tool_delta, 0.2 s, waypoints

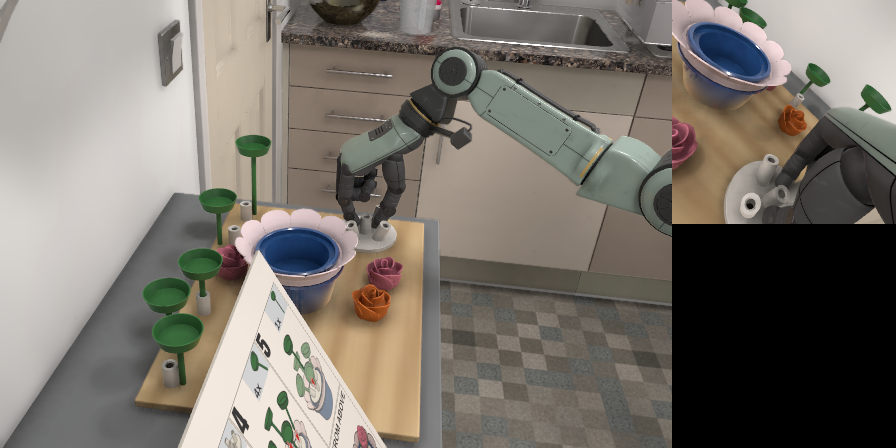R 75 556 928, 0 100 0, -100 0 -7, 10, tips 20 34 148, 21 74 150, 8 52 90, -14 48 80. Camera 603, 3 52 85, 100 -5 0

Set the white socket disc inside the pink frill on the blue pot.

R500500500500500500495t499504500i500495500m500500500r500500499
